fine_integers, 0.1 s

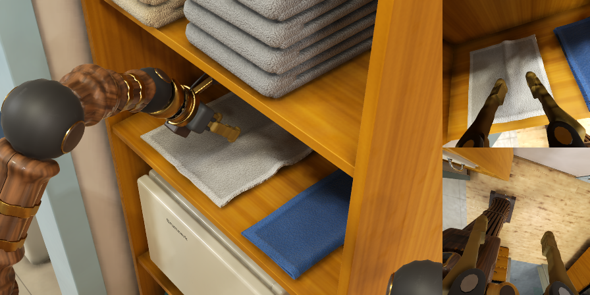R 387 -195 1400, 0 0 -100, 0 -100 0, 100. L 591 366 1344, 67 -1 -74, -1 -100 1, 37. Camera 27 -363 2137, 45 58 -68, 77 -63 -4
38747,-19462,140032,31380,-7,-14,10000,59078,36622,134381,29181,-73,11331,3725

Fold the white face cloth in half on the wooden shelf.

38802,-19466,140014,31385,-13,-3,10000,57300,33903,131725,29154,-328,11131,3725
